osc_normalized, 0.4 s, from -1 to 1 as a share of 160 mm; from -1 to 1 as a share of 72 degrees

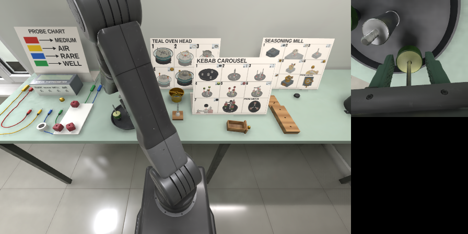R 422 200 914, 0 1 -100, 61 -79 -1, 48. Base. Head 0 50. Camera -92 1 1506, 64 0 -77, 0 -100 0

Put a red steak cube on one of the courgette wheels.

[0.003, 0.004, 0.037, 0.000, 0.000, 0.000, 0.13, 0.000, 0.000, 0.000, 0.000, 0.000]
